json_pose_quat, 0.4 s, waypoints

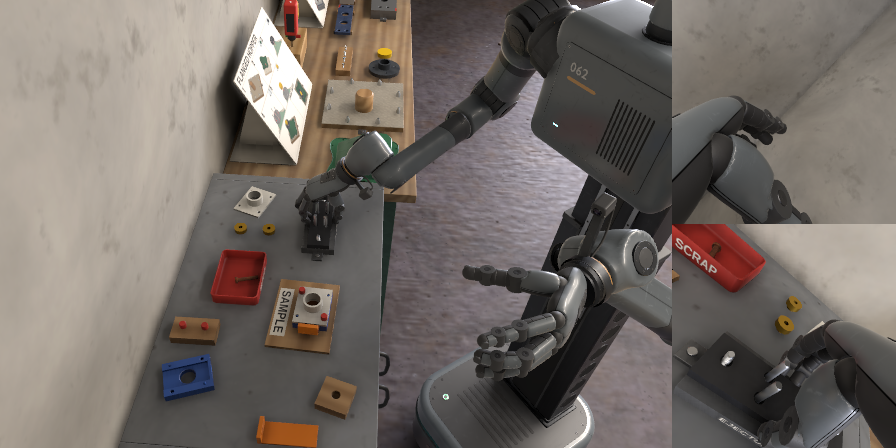R 425 -397 935, 0 -1 -100, 81 -58 0, 48, tips 17 14 124, 26 78 125, 6 79 125, -13 42 57. L 552 189 1357, 83 -55 -7, -55 -82 -13, 96, tips 17 13 122, 29 -106 123, 6 -107 125, -18 -107 121. Base. Camera 902 435 1890, -37 -59 -71, -86 52 1
{"right": {"position": [0.425, -0.397, 0.935], "rotation": [0.004, 0.889, 0.458, -0.002], "gripper": 0.048, "thumb": [0.017, 0.014, 0.124], "index": [0.026, 0.078, 0.125], "middle": [0.006, 0.079, 0.125], "ring": [-0.013, 0.042, 0.057]}, "left": {"position": [0.552, 0.189, 1.357], "rotation": [0.152, 0.684, -0.256, 0.665], "gripper": 0.096, "thumb": [0.017, 0.013, 0.122], "index": [0.029, -0.106, 0.123], "middle": [0.006, -0.107, 0.125], "ring": [-0.018, -0.107, 0.121]}, "base": [0.000, 0.000, 0.000]}

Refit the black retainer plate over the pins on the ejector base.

{"right": {"position": [0.428, -0.398, 0.964], "rotation": [0.005, 0.887, 0.461, -0.004], "gripper": 0.058, "thumb": [0.016, 0.009, 0.124], "index": [0.026, 0.083, 0.125], "middle": [0.006, 0.084, 0.125], "ring": [-0.013, 0.040, 0.063]}}
